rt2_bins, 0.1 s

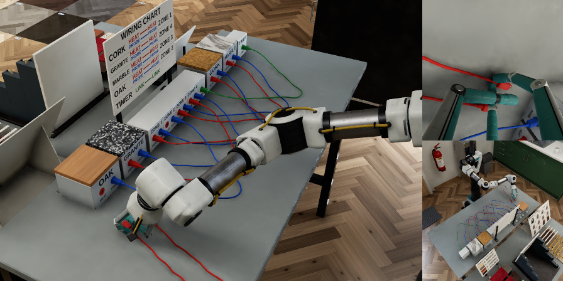R 712 62 12, 41 -20 -89, 80 -38 46, 23, tips 0 37 173, 7 3 201, -8 3 201. Base. Camera 246 740 936, 28 -73 -62, -93 -36 0

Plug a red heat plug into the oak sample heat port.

0 128 128 128 128 128 128 226 128 128 128 128 128 128 128 129 128 128 128 128
